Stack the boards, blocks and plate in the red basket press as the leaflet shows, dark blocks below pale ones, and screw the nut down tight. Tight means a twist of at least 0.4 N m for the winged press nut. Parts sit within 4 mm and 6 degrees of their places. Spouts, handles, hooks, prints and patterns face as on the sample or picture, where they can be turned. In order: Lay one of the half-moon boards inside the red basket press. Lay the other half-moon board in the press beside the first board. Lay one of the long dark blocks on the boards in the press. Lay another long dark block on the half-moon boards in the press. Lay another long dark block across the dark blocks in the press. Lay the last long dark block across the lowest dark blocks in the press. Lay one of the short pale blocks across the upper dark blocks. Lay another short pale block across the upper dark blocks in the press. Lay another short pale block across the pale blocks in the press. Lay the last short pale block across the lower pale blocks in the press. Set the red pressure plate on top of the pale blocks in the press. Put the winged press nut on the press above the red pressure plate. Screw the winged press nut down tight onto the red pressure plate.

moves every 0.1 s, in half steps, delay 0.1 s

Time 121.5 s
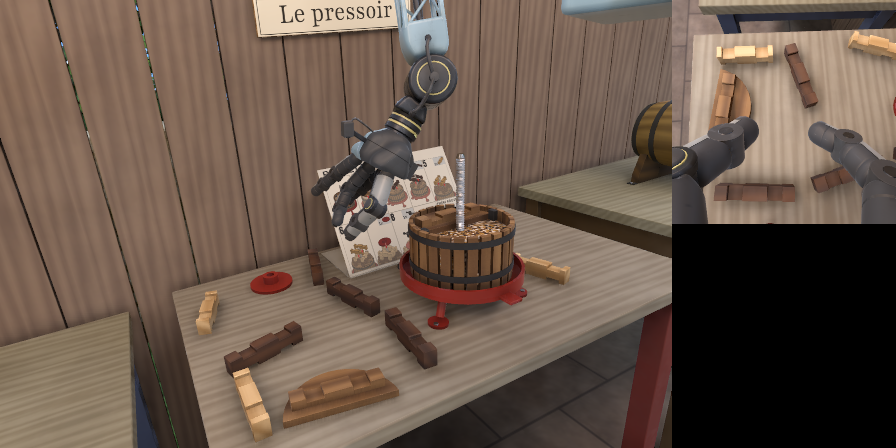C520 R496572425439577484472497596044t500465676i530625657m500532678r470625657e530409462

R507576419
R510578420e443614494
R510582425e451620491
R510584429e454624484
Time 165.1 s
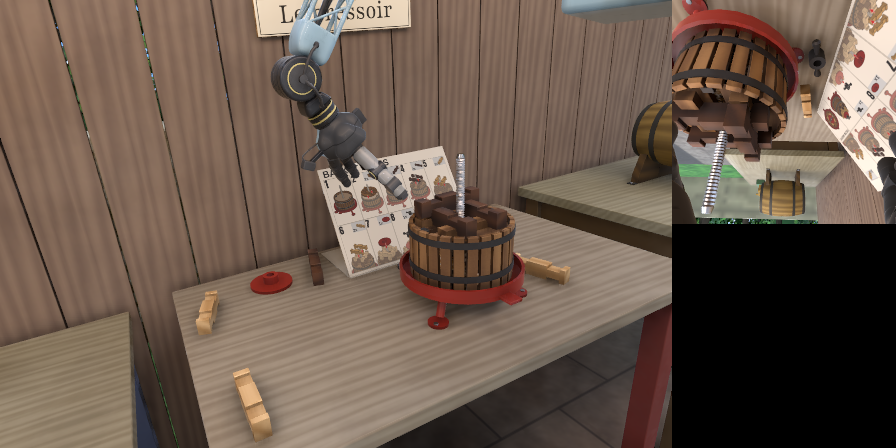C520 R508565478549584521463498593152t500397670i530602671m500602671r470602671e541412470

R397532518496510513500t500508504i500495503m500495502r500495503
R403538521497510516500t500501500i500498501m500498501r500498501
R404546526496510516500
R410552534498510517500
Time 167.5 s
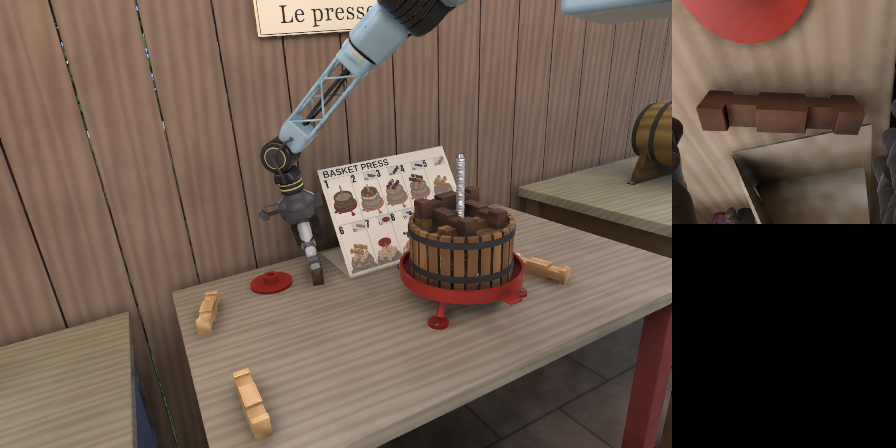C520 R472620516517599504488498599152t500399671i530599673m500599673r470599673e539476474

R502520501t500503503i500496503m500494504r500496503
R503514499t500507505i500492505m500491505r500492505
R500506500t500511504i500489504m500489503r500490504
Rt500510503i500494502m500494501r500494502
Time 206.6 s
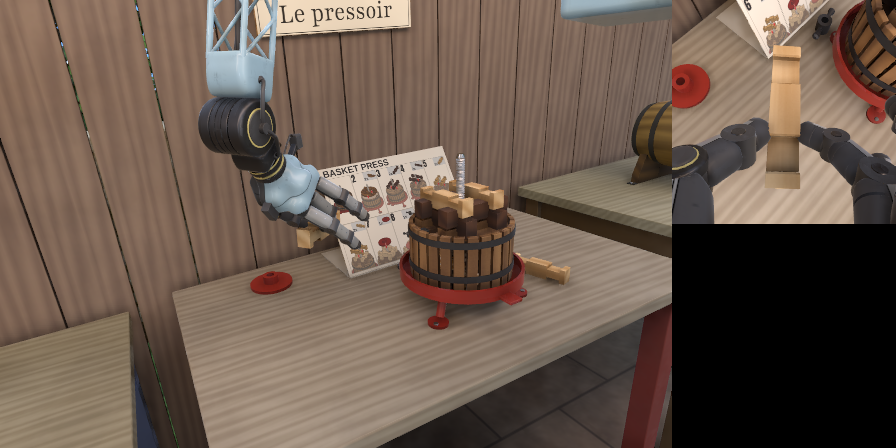C520 R485570444531577556587501451021t500477675i530595676m500521677r470594676e495404422

R597450490501532498500
R599452493499532497500
R604458498499534497500
R604462502499534497500
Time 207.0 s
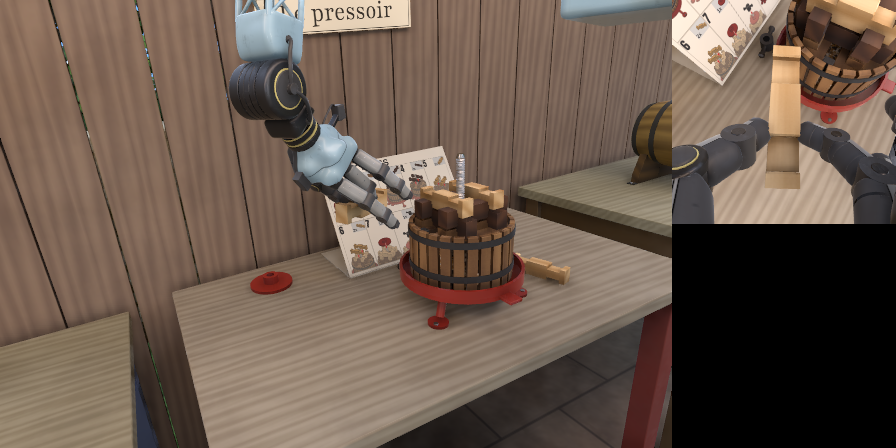C520 R509558442544577546572501430021t500477675i530595676m500521677r470594676e504393427

R605468509499534497500
R607476515499532497500
R607484522501530498500
R606490525501528498500
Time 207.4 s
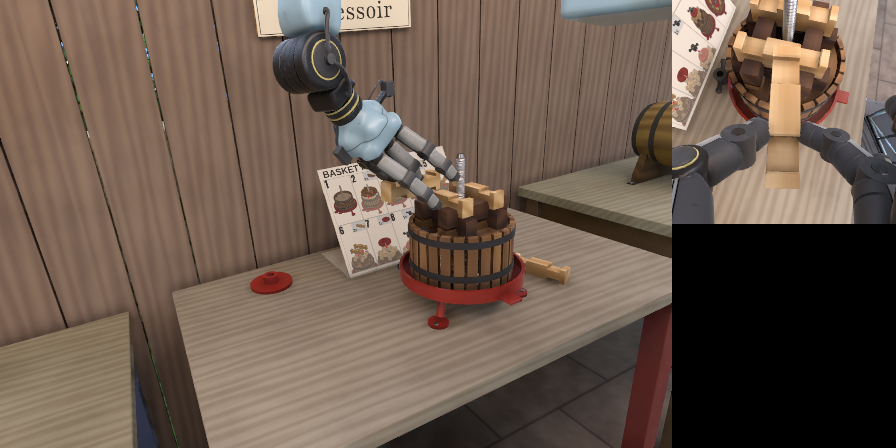C520 R532553445554577535554501416021t500477675i530595676m500521677r470594676e514387434

R601498530499522497500
R595506534498516499500
R577514534e531510540
R556518530
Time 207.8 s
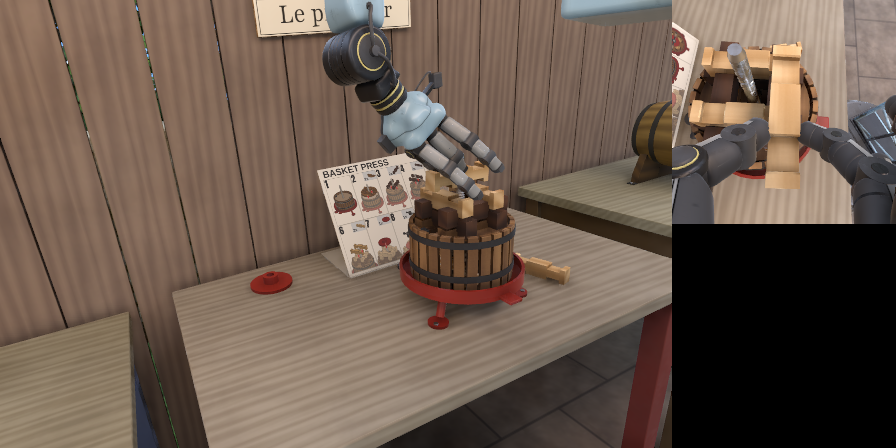C520 R550554451558577528543500410021t500477675i530595676m500521677r470594676e523386443

R531518524
R512514517
R503510508
R501504503
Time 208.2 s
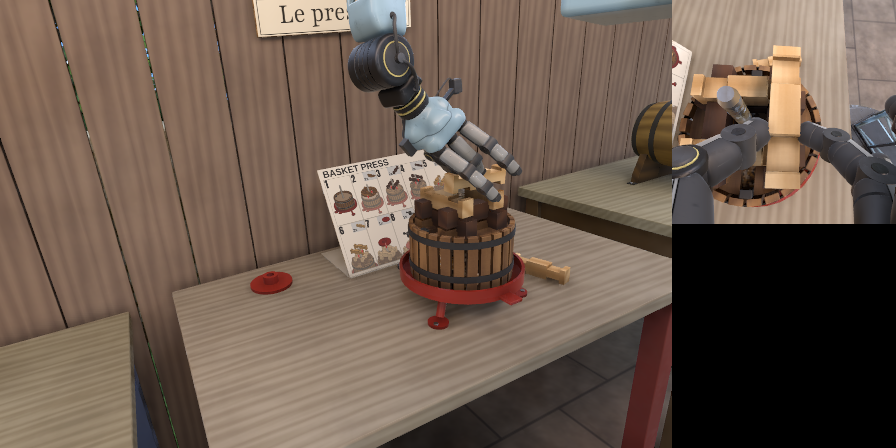C520 R556557455558577527543500410021t500477675i530595676m500521677r470594676e524390446

hold
hold
R500500500501502498500
R499506502504502496500
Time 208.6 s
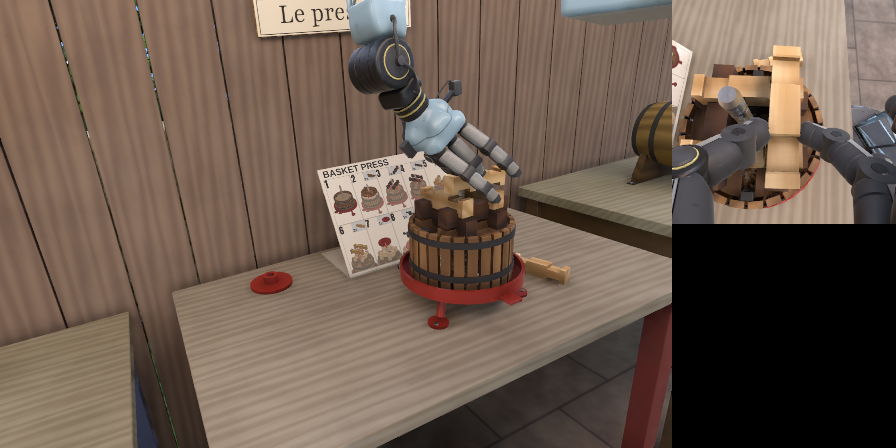C520 R556558455558577527543500410021t500477675i530595676m500521677r470594676e523390446

R497514505505502494500
R496518504
R496518503501500498500
R500516500
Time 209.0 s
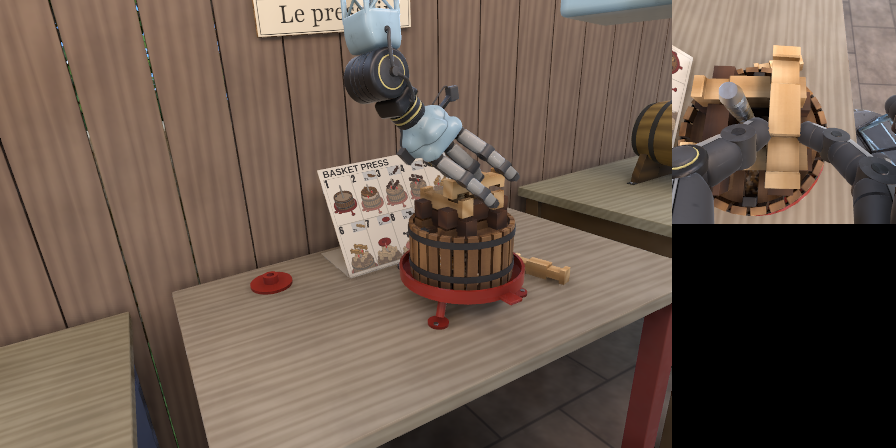C520 R556561456561574528542500409021t500477675i530595676m500521677r470594676e520395447

R498516499
R498514499
R500512500t500521492m500468485
R500506500t500507498m500488496
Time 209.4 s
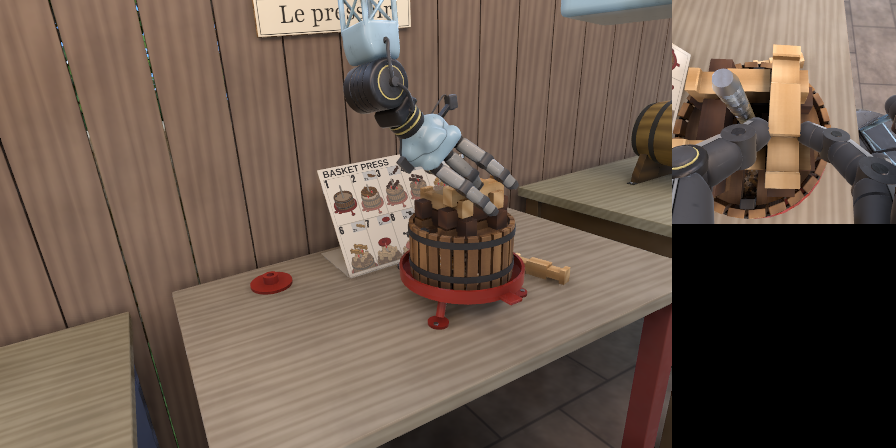C520 R555564456561574529542501409021t500477675i530595676m500521677r470594676e518398447

Rt500499500m500500501
R498498499m500501500
R500496500
Rt500500499m500500499
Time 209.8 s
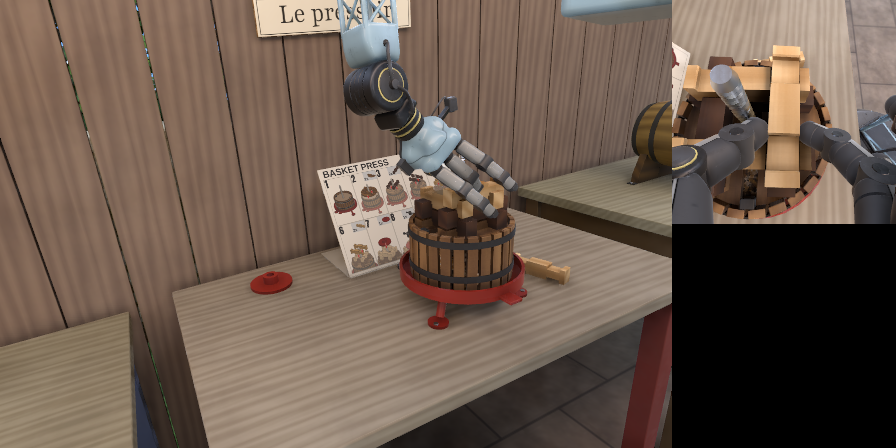C520 R555564456561574529542501409025t500474675i530595676m500523678r470594676e518398447

Rt500498499m500502499
Rt500495500i500510495m500505500r500510495
Rt500493501i500519489m500506501r500519489
R500498500t500496501i500520488m500504501r500520488
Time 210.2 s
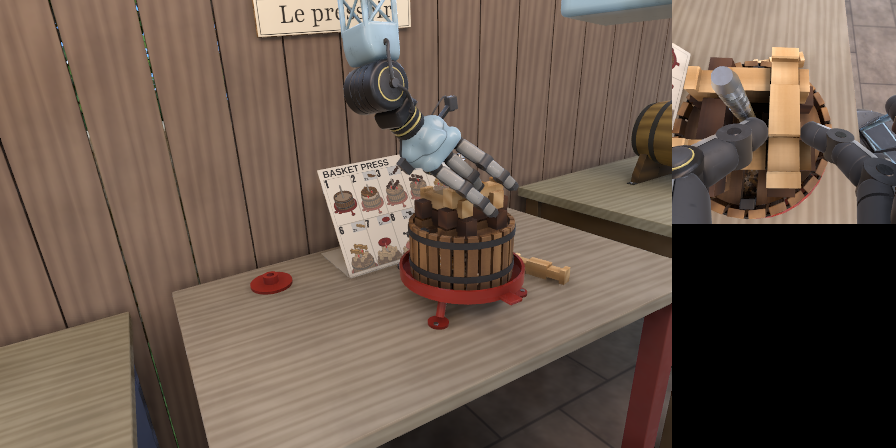C520 R555564456561574529542501409032t500472675i530600674m500527677r470600674e518398447

R496486498i500518488r500518488
R494472499t500497500i500511492m500502500r500513491
R485448504500498500500t500496500i500507494m500503500r500508494
R479426512499494502500i500504496m500503500r500504497
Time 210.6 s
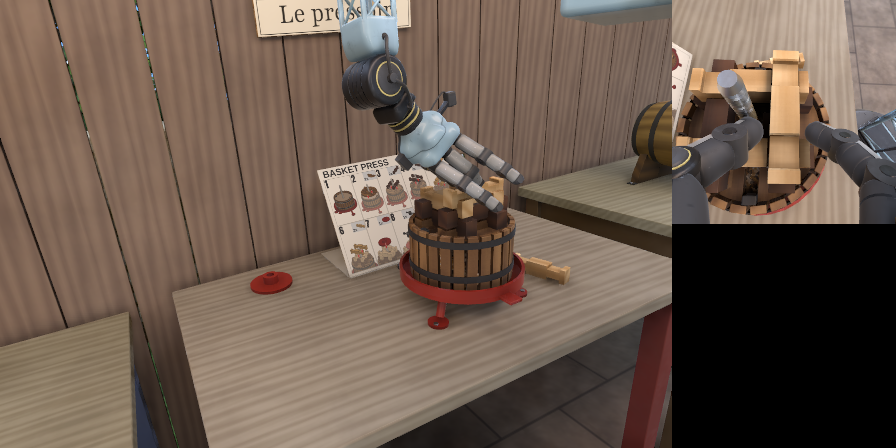C520 R554560456561574529542501409039t500468675i530621660m500530678r470622659e521392445

R472414529497484505500
R473414545495472506500
R482426567493458510500r500501499
R497442583492450512500
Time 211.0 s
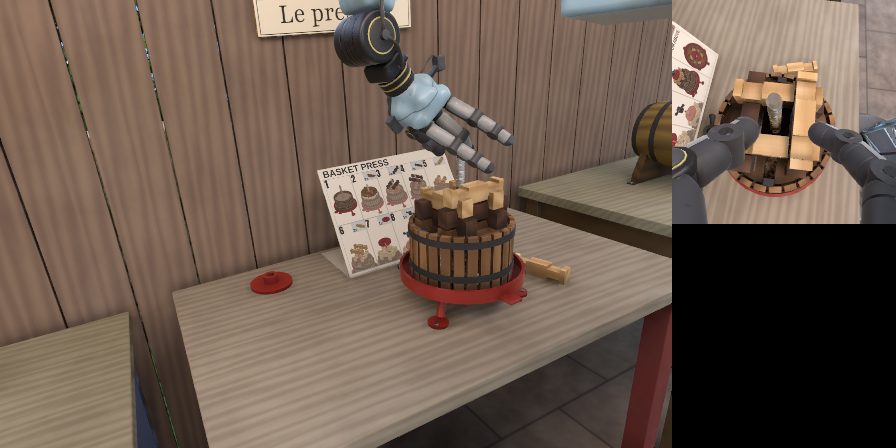C520 R548542464552577536556500417044t500465675i530624657m500532678r470623658e533372438

R518464585491450509500r500502498e563446486
R535482578492452507500
R544498564492456507500
R552508548495462506500
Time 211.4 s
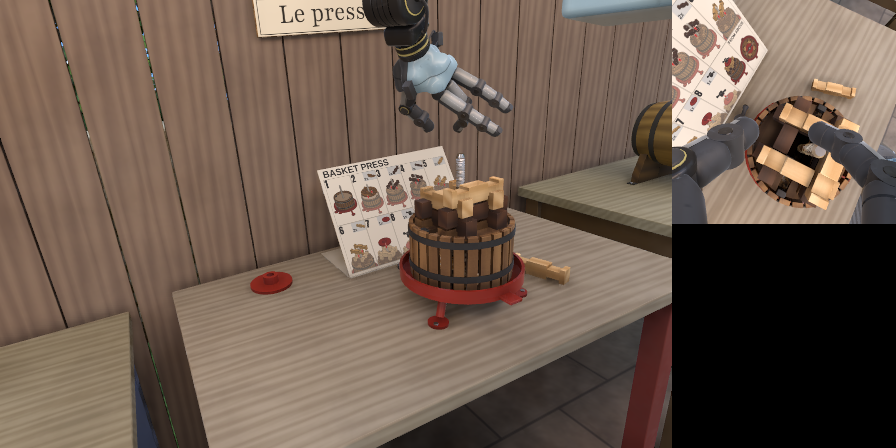C520 R552535481532583546582500443044t500465675i530624657m500532678r470623659e546363438

R557518539496466504500
R556524532496466503500
R557528524497466501500
R562534515497466501500
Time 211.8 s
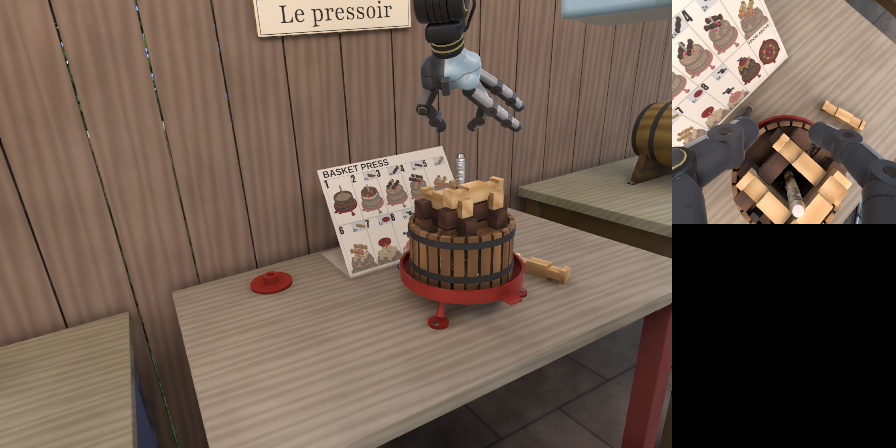C520 R564539490518585550594500466044t500465675i530624657m500532678r470623659e561366448

R562538510499466502500
R562542506501464503500
R563546500501462503500
R563550495502460501500
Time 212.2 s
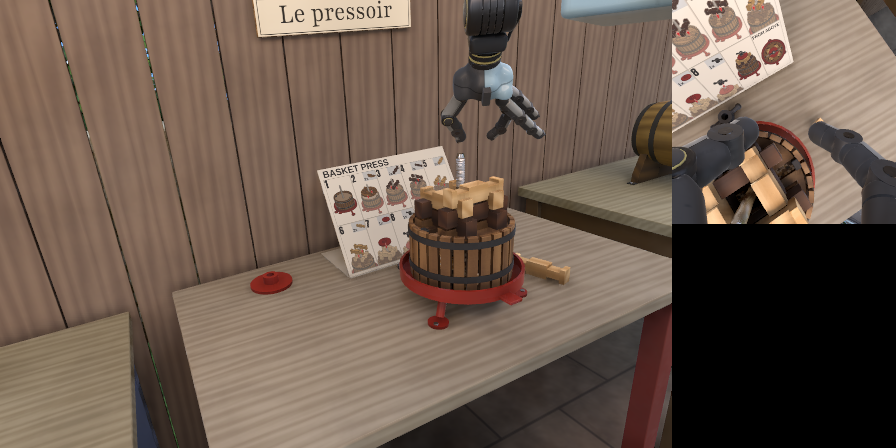C520 R577547492505585552600499492044t500465675i530624657m500532678r470623659e581374461

R563556489504458502500
R563562484505456503500
R566566479507456504500
R563568476508456506500
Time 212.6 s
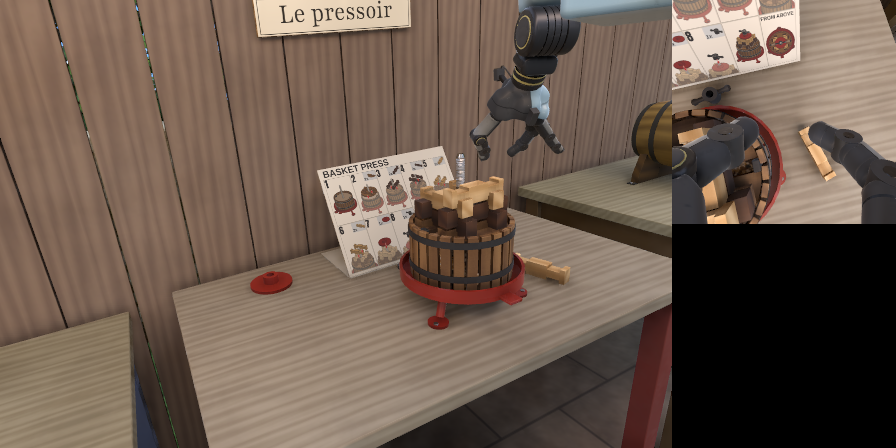C520 R590559490488583554597499523044t500465675i530624657m500532678r470623659e605389471

R563572471510454507500
R565578467510454507500e623606523
R565586463510458507500e610612516
R562590461506470505500
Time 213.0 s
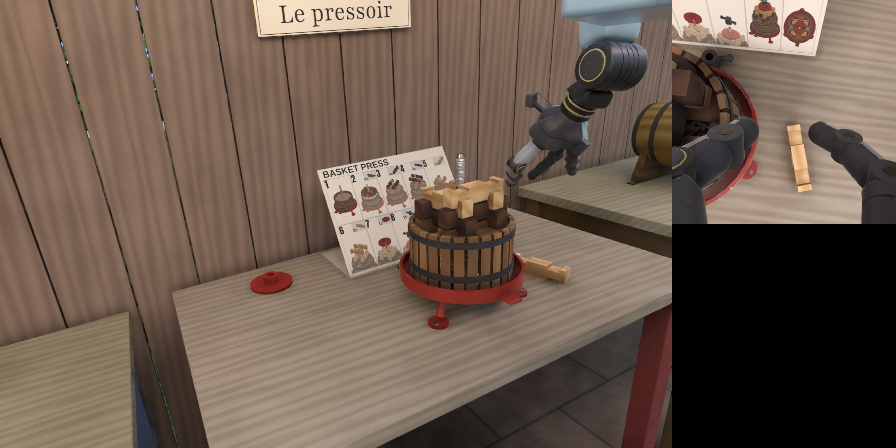C520 R603574484467579552584499554044t500465675i530624657m500533678r470623659e630410477

R557592461503482504500
R550594467501492503500
R541596471
R528592480
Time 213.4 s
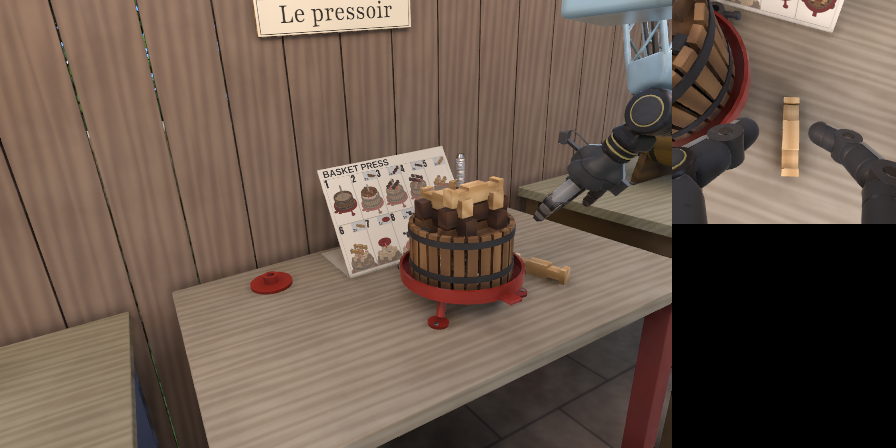C520 R614594477459576550577500564044t500465675i530624657m500533678r470623659e644434477

R517582488
R505558498
R499534502
R497514501
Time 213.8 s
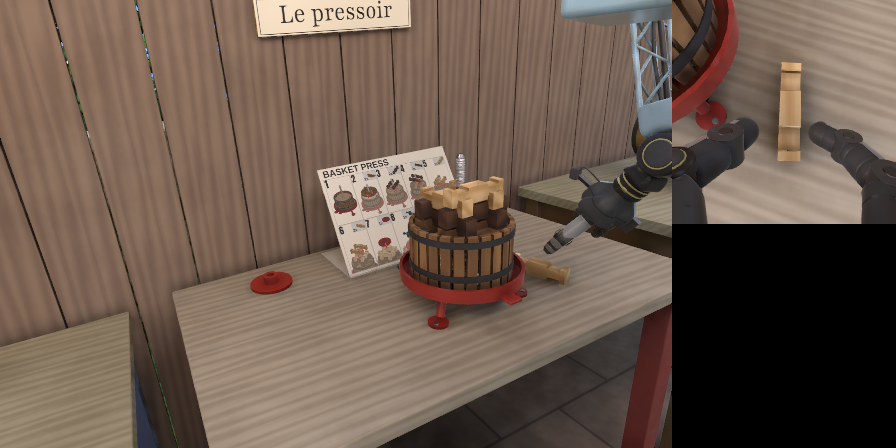C520 R617609476459576550577500564044t500465675i530624657m500533678r470623659e647447478

hold
hold
R499516511
R498534521
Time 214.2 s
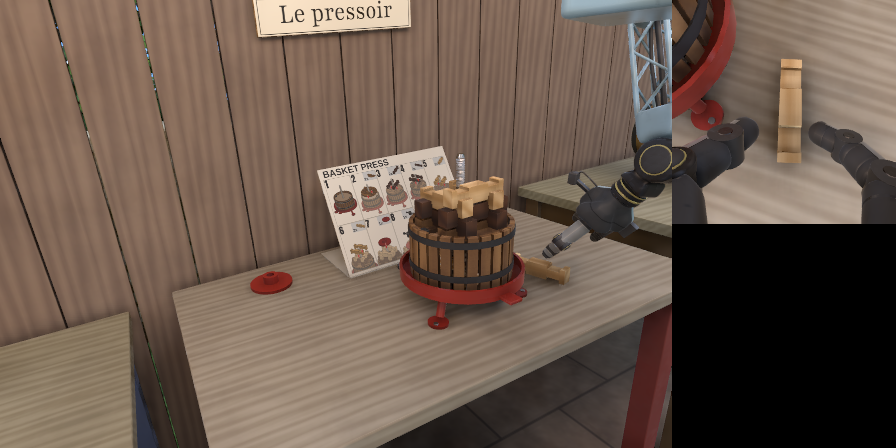C520 R617611476459577550577500564044t500465675i530624657m500533678r470623659e647449478

R497542521
R497542516
R495536511e489536504
R495530506t500501500m500498500r500502498e487530505
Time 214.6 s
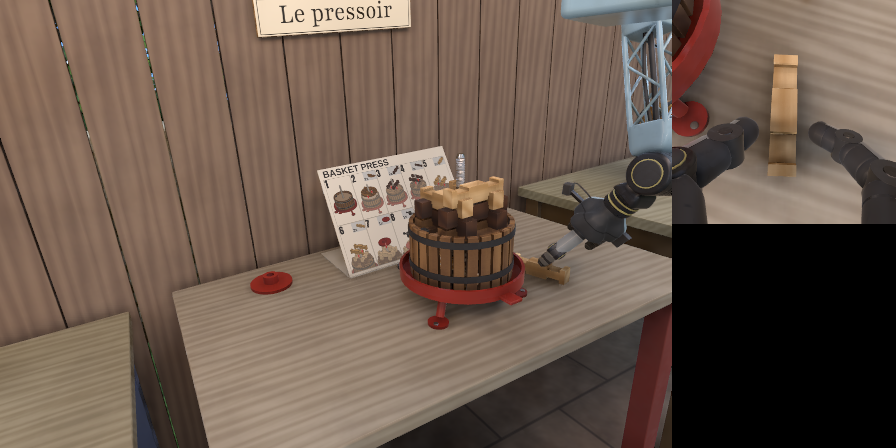C520 R616620480459577550577500564044t500465675i530624657m500533678r470623659e645457478

R496522503t500504500m500495500e492520503
R498514499t500508500m500492500
R500506500t500510500m500490500
Rt500502500m500496499
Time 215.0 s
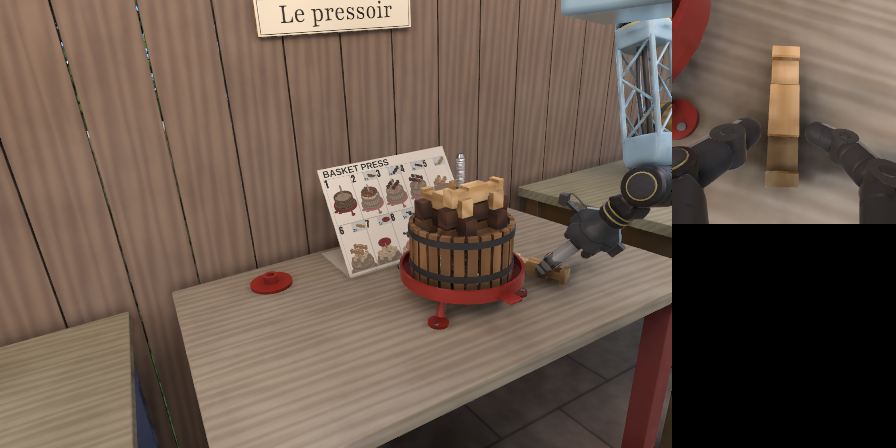C520 R616624481459577550577500564033t500470675i530624657m500527678r470622660e644460479

R500500500t500511497i500497503m500482494r500500499
R500500500500498500500t500502500i500501500m500498500r500503497
Rt500504499i500500501m500495499r500503497
Rt500515495i500495504m500478491r500502498
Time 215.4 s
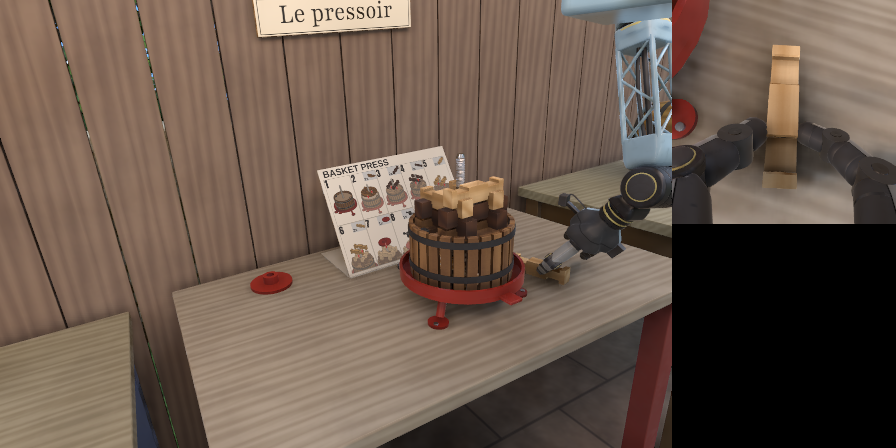C520 R616624481459577549577500564025t500474675i530624657m500522677r470620661e644460479

Rt500526489i500493506m500463481r500497502
Rt500528487i500492507m500460478r500494504
R500496500t500529488i500494504m500459478r500495504
R500488500t500528488i500495504r500497502
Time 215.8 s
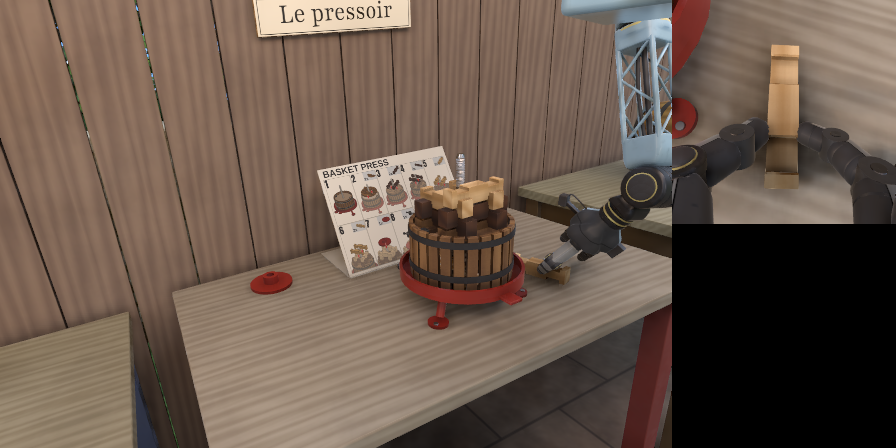C520 R616624481459577549577500564021t500476675i530614666m500520677r470611668e644460479

R497476501i500495503
R492456507t500527488i500493504r500499501
R485436513i500495503m500458477r500496502
R471420522i500494503
